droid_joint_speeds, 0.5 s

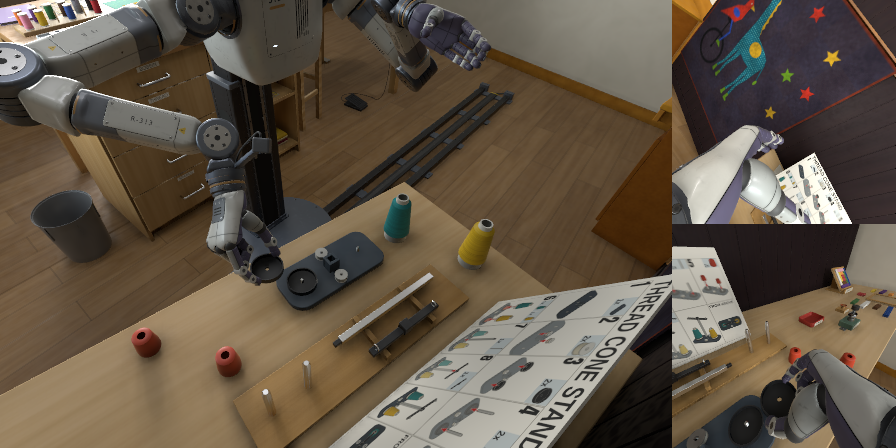R joints 26 87 -46 126 25 -68 139, 498 -442 86, 54 19 -82, 33 -95 0, 34, tips 15 12 124, 15 77 125, 6 45 63, -10 43 56, -22 41 51. L joints 46 20 -40 134 2 -85 140, 544 23 349, 62 -78 -2, -76 -61 22, 96, tips 15 12 123, 21 -106 124, 4 -106 125, -13 -107 122, -28 -104 102. Torso joints 662. Base. Camera 837 -660 601, -44 53 -73, 76 65 2

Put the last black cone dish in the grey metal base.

[0.33, -0.86, -0.14, -0.04, -0.29, -0.78, -0.17, 0.80, 0.000, 0.000, 0.000, 0.000, 0.000, 0.000, 0.000, 0.000, 0.000, 0.000, 0.000, 0.000, 0.000, 0.000, 0.000, 0.00, 0.00, 0.00, 0.00, 0.00, 0.00, 0.00, 0.00, 0.000, 0.000, 0.000, 0.000, 0.000, 0.000, 0.000, 0.000, 0.000, 0.000, 0.000, 0.000, 0.000, 0.000, 0.000, 0.001, 0.000, 0.000, 0.000]
